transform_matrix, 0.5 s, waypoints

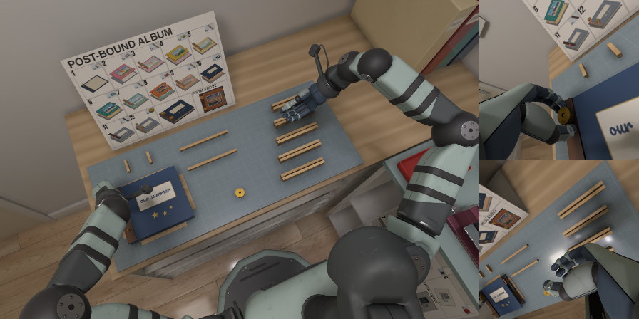R 508 -173 188, -2 96 -28, 16 -28 -95, 17, tips 13 24 104, 17 54 105, 3 54 105, -11 55 102. L 505 331 59, -1 0 -100, -92 -40 1, 29, tips 12 -18 104, 20 -60 105, 6 -60 105, -8 -34 55. Base. Camera 154 119 952, 33 -15 -93, -40 -92 1
right matrix: 0.987 0.158 -0.015 0.508 0.059 -0.276 0.959 -0.173 0.148 -0.948 -0.281 0.188; gripper: 0.017; thumb: 0.013 0.024 0.104; index: 0.017 0.054 0.105; middle: 0.003 0.054 0.105; ring: -0.011 0.055 0.102
left matrix: 0.399 -0.917 -0.010 0.505 -0.917 -0.399 -0.002 0.331 -0.002 0.010 -1.000 0.059; gripper: 0.029; thumb: 0.012 -0.018 0.104; index: 0.020 -0.060 0.105; middle: 0.006 -0.060 0.105; ring: -0.008 -0.034 0.055
base: 0.000 0.000 0.000

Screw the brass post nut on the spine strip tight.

right gripper: 0.018; index: 0.018 0.055 0.105; ring: -0.010 0.055 0.103
left matrix: 0.989 -0.145 -0.002 0.506 -0.145 -0.989 0.000 0.329 -0.002 0.001 -1.000 0.060; index: 0.020 -0.061 0.105
